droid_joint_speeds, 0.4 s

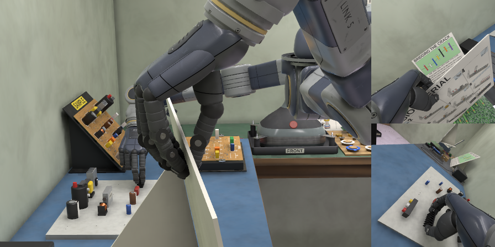R joints 21 77 -87 29 120 -86 -101, 591 -152 41, -2 5 -100, -25 97 5, 32, tips 15 22 125, 24 69 126, 7 69 126, -10 40 66, -22 39 59. L joints 104 101 -39 35 85 -110 -45, 170 716 377, -3 -10 -99, -97 -24 5, 0, tips 16 -40 123, 21 -52 125, 4 -50 124, -12 -48 122, -28 -50 109. Torso joints 541. Base. Camera 7 1209 531, 30 -93 -22, -95 -30 -3

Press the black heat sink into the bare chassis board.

[0.00, 0.00, 0.00, 0.00, 0.00, 0.00, 0.00, 0.86, 0.007, 0.063, -0.020, -0.002, -0.022, -0.008, -0.003, -0.021, -0.013, 0.000, 0.000, -0.008, 0.001, 0.001, -0.010, 0.00, 0.00, 0.00, 0.00, 0.00, 0.00, 0.00, 1.00, -0.003, 0.002, 0.003, -0.001, 0.004, -0.002, 0.000, 0.000, 0.000, 0.000, 0.000, 0.000, 0.000, 0.000, 0.000, 0.000, 0.000, 0.000, 0.000]
